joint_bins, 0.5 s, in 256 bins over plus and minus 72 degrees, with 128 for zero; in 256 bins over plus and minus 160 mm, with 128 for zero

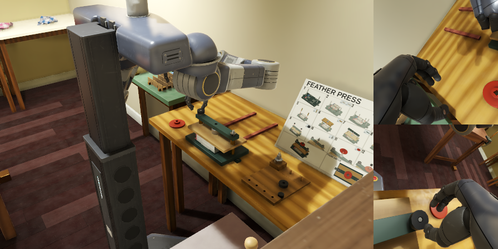R joints -9 76 -94 60 116 -69 -80, 359 172 140, 1 1 -100, -77 64 0, 32, tips 17 25 123, 23 72 125, 7 72 124, -10 42 56, -22 42 51. L joints 91 33 -51 113 60 -101 -35, 371 375 201, 0 -1 -100, -91 42 0, 44, tips 15 -17 124, 24 -76 125, 6 -77 125, -10 -41 66, -21 -39 59. Torso joints 646. Base. Camera -396 -868 807, 48 72 -51, 82 -57 -3

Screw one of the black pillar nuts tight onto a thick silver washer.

131 128 127 130 128 127 127 93 126 125 129 128 128 128 128 128 128 128 128 129 128 128 128 128 128 128 127 128 128 127 117 128 128 128 128 128 128 128 128 128 128 128 128 128 128 128 128 128 128 128
